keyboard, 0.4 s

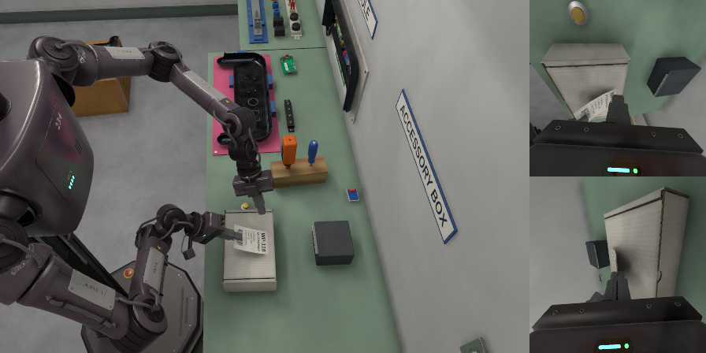R -79 1054 503, 81 59 2, -59 81 -1, 0. L -6 1035 582, 24 87 -42, 97 -25 3, 0. Base. Camera 1189, 0 83 56, 100 0 0

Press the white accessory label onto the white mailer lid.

R> a9 f22 s1 L> d5 f33 s70
